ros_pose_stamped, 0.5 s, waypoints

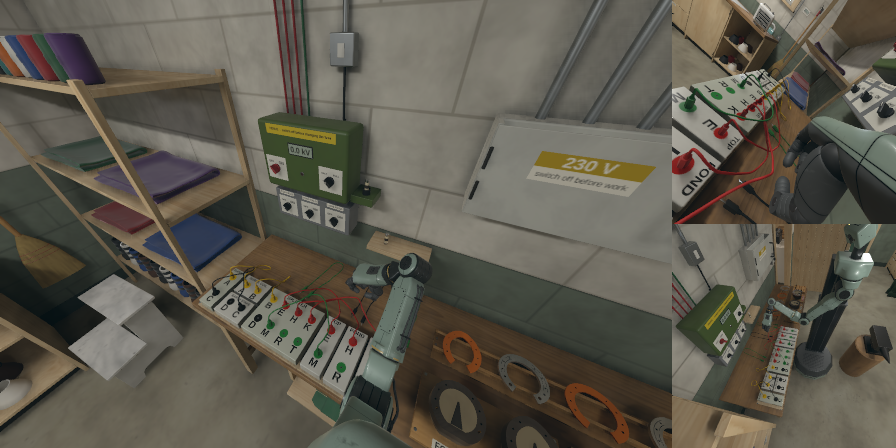R 213 -546 143, 8 -10 -99, 100 -1 8, 7, tips 22 38 129, 24 75 131, 8 53 89, -14 48 80. Base. Head -62 38. Camera 71 -76 839, 37 -70 -62, -88 -47 0
pose: {position: {x: 0.2127, y: -0.5456, z: 0.1434}, orientation: {x: 0.712, y: 0.699, z: -0.006, w: 0.066}}
gripper: {position: 0.0073}
thumb: {thumb_x: 0.0224, thumb_y: 0.0375, thumb_z: 0.1286}
index: {index_x: 0.0238, index_y: 0.0753, index_z: 0.1309}
middle: {middle_x: 0.0078, middle_y: 0.0527, middle_z: 0.0892}
ring: {ring_x: -0.0136, ring_y: 0.0483, ring_z: 0.0796}
base: {forward: 0.0000, left: 0.0000, turn_left: 0.000}
head: {pan: -1.083, tilt: 0.664}

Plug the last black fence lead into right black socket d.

pose: {position: {x: 0.1916, y: -0.5578, z: 0.0647}, orientation: {x: 0.705, y: 0.707, z: 0.031, w: 0.045}}
gripper: {position: 0.0066}
thumb: {thumb_x: 0.0216, thumb_y: 0.0369, thumb_z: 0.1287}
index: {index_x: 0.0236, index_y: 0.0756, index_z: 0.1308}
middle: {middle_x: 0.0078, middle_y: 0.0523, middle_z: 0.0890}
ring: {ring_x: -0.0136, ring_y: 0.0483, ring_z: 0.0797}
base: {forward: -0.0001, left: 0.0000, turn_left: 0.000}
